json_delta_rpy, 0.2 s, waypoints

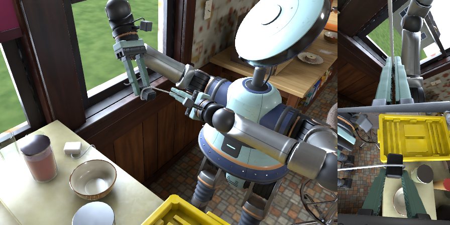R 416 -177 357, 21 59 -78, 97 -7 21, 29. L 262 -186 268, -22 -96 -15, -53 -1 85, 3. Camera 877 298 792, -61 -50 -61, -65 76 3

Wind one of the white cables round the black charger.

{"right": {"position": {"x": -13.7, "y": 3.7, "z": 9.9}, "rotation": {"roll": 0.5, "pitch": 0.1, "yaw": 0.5}, "grip": 0.00}, "left": {"position": {"x": 21.5, "y": -0.6, "z": -32.6}, "rotation": {"roll": -3.3, "pitch": -19.9, "yaw": -2.1}, "grip": 0.08}}
